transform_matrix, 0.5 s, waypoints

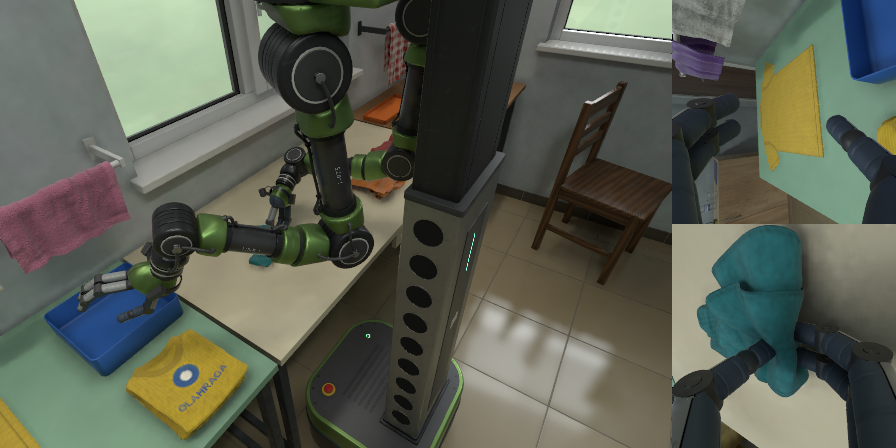R 402 32 176, -8 47 -88, 15 -86 -48, 10, tips 0 -14 143, 12 13 146, -12 14 145. L 334 561 387, 57 69 -44, -14 -45 -88, 70, tips 0 44 146, 12 -44 147, -12 -43 147. Base. Camera -325 715 979, 46 -64 -62, -82 -57 -3
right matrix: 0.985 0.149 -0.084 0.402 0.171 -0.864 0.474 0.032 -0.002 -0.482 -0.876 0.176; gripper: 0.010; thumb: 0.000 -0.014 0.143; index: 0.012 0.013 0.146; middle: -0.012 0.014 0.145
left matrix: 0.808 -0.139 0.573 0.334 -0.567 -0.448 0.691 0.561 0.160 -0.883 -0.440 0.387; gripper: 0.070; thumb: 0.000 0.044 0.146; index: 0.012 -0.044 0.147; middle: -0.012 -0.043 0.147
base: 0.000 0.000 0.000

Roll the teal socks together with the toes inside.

right matrix: 0.982 0.184 -0.042 0.400 0.189 -0.952 0.242 0.041 0.005 -0.246 -0.969 0.195; gripper: 0.001; thumb: 0.000 -0.010 0.143; index: 0.012 0.009 0.145; middle: -0.012 0.011 0.145
left matrix: 0.808 -0.139 0.573 0.333 -0.567 -0.448 0.691 0.561 0.161 -0.883 -0.441 0.388; thumb: 0.000 0.044 0.145; middle: -0.012 -0.044 0.147
